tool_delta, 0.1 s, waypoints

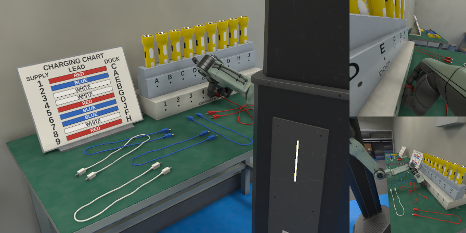R 145 571 1506, -24 87 44, 88 0 48, 0, tips 21 44 128, 24 71 130, 8 54 76, -14 51 68. Base. Camera 599, -3 40 92, 100 7 0

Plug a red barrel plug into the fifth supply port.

R507498504500500499500t505517491i504482489m500500500r500500500 B500500501
